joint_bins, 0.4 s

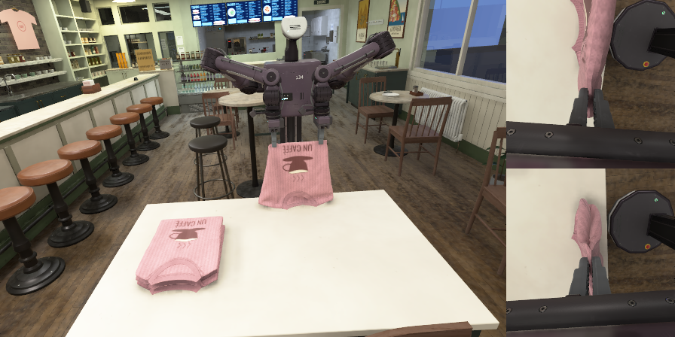R joints 122 31 -116 116 -71 21 79, 419 -105 306, 0 0 -100, -100 -7 0, 5. L joints 126 30 -119 119 -67 22 -90, 404 102 306, 0 0 -100, -100 -7 0, 7. Torso joints 832. Base. Camera 1638 -106 752, -91 -8 -42, -5 100 -7

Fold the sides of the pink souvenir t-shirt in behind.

128 130 130 134 128 127 134 4 129 130 129 133 128 127 131 18 128 128 128 128
